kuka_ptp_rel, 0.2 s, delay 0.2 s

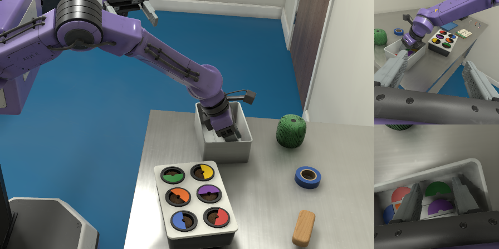R joints 127 6 18 80 128 31 28, 680 -179 28, 47 1 -88, 2 -100 0, 52. L joints 143 67 53 144 66 13 43, 408 27 256, 46 -85 -25, -87 -49 5, 94. Torso joints 679. Camera 496 -1205 869, 4 79 -61, 100 -1 5

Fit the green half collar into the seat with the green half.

R: PTP_REL {A1 -0.28, A2 -0.09, A3 -0.10, A4 -0.03, A5 -0.08, A6 -0.33, A7 0.30}
